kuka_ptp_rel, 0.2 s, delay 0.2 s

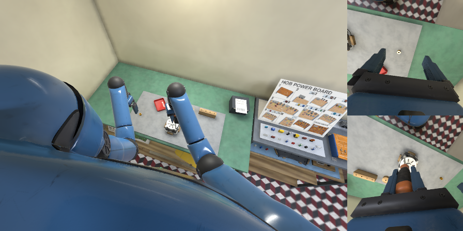R joints -48 31 79 0 -111 8, 433 179 229, 0 0 -100, -64 77 0, 30. L joints 40 11 99 0 -109 -34, 400 480 164, 0 0 -100, -10 99 0, 94. Torso joints 803. Base. Head 25 60. Camera 90 28 912, 45 21 -87, 43 -90 0

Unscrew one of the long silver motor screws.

R: PTP_REL {A1 -0.01, A2 -0.04, A3 0.16, A4 -0.20, A5 0.26, A6 24.47}
R: GRIP(24.5)
